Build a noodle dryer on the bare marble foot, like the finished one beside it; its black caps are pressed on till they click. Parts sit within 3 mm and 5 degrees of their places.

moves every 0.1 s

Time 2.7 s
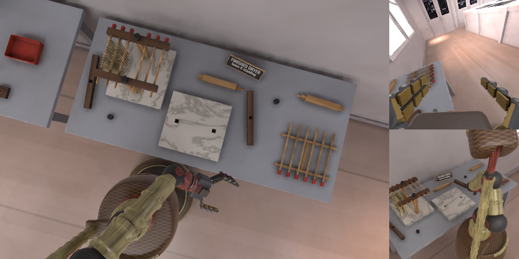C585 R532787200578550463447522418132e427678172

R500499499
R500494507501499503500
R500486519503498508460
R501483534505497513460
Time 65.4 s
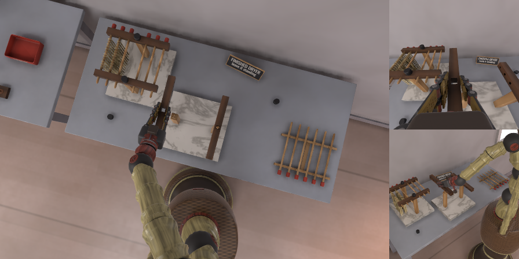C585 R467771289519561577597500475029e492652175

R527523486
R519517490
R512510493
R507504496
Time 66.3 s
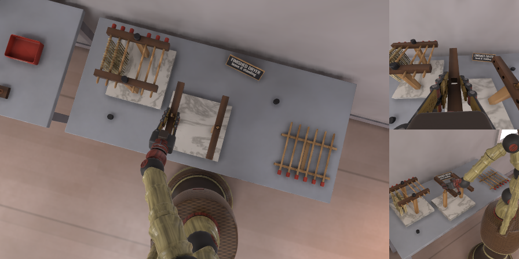C585 R474779286520562576597500474029e493653176

R502505501499501499500
R502509500
R502510499
R502512499
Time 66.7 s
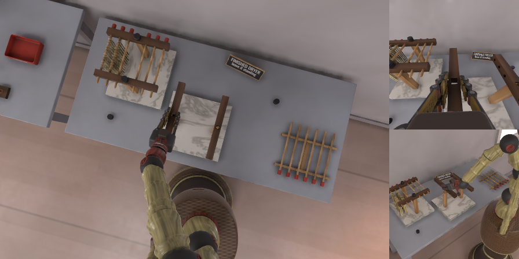C585 R475782286521563575596499473029e491655180

R501512499
R501512499
R501513498
R501514498
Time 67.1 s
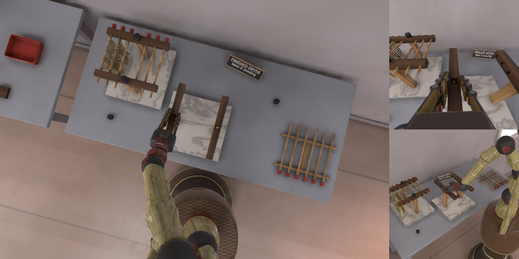C585 R475788286522562575596499474029e489657184

R501512499
R501508499
hold
hold
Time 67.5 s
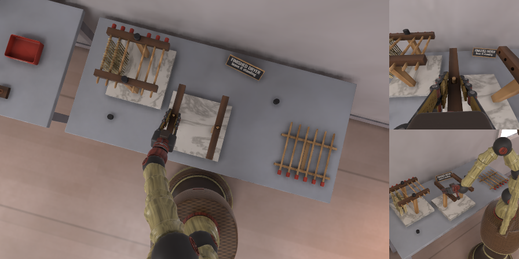C585 R475792286521562575596499474029e487659187

hold
R501499499
R501500499500500499513
hold
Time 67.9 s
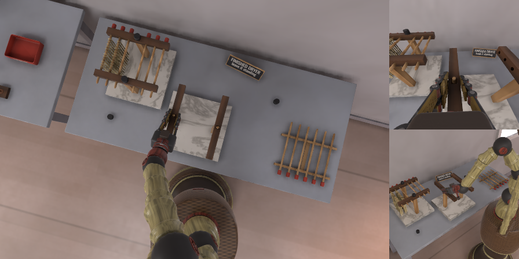C585 R475792286522562575596498474029e487659187

hold
hold
hold
hold
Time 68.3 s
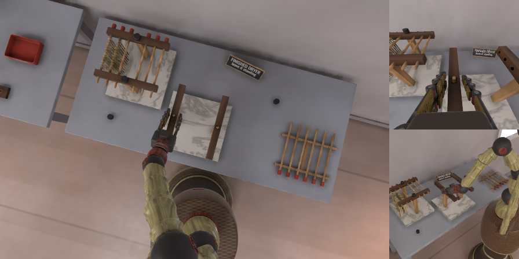C585 R475793286522562575596498474043e486659187

hold
hold
R500486496
R499475494
R496464492500498501500
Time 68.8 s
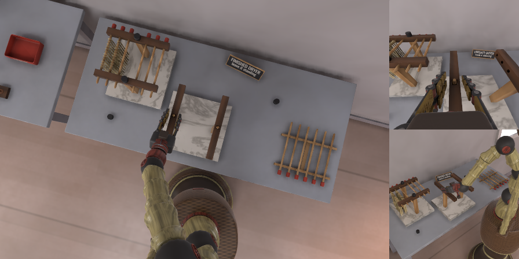C585 R474787285522562575597498474042e488657183

R491463491500496501503
R478469494500492500500
R465481498500488500500
R455498501500485500500
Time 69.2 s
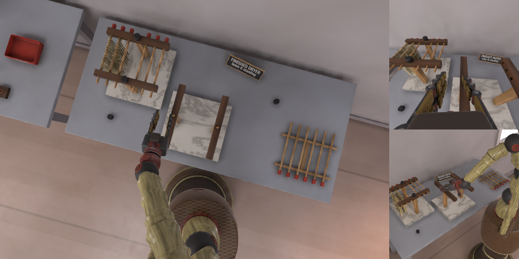C585 R463776283511562577599499487043e493652174

R451511503500485500500
R450520503500485501500
R451524502500484501500
R454526502500484501500
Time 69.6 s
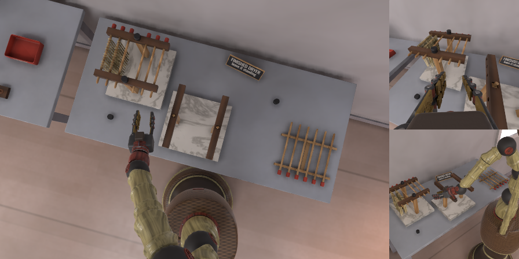C585 R442785285495563578600498508046e486656180

R455527502500484501500
R455528503500484501500
R455530502500483501500
R456531502500483501500
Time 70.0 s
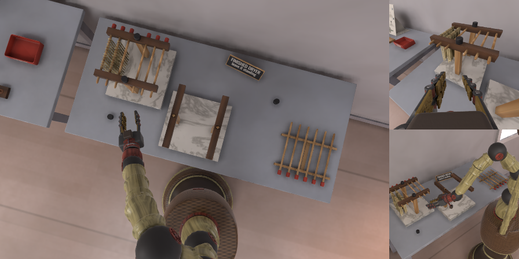C585 R424798286478563575595499530046e477665189

R457532503500484501500e476528527
R458533503500484501500e475528530
R458535502500484501500
R459535502500484501500
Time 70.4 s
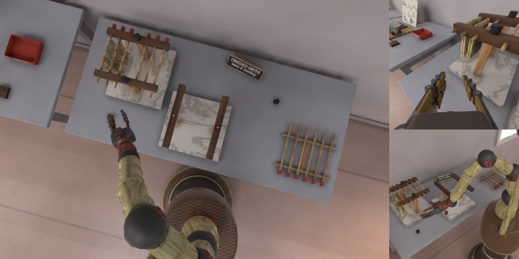C585 R406812288462563568587499549046e467675200

R461536502500484501500
R465538501500484501500
R471538501500484501500
R480531500500488501500
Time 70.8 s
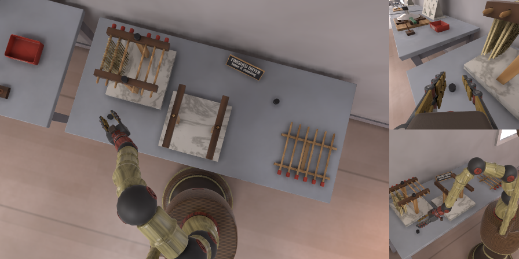C585 R392828289448562558574499567045e459689211

R489521500500492501500
R496510499500496501500
R500502498500498501500
hold
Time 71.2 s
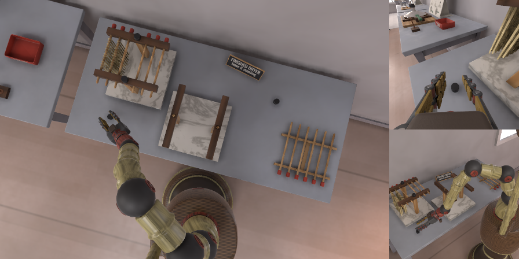C585 R390832289445562556571500570046e457694215

R501499499
R500500500
R499505502
R498511503
